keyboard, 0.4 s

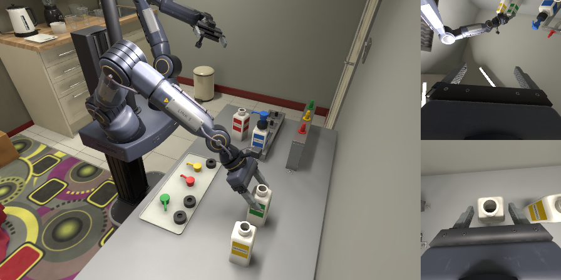R 153 602 500, 59 76 -28, -42 0 -91, 80. L 7 316 1078, 15 7 -99, 91 38 17, 110. Base. Camera 722, 0 62 79, 100 0 0

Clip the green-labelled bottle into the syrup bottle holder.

R> d9 f17 s4 x15
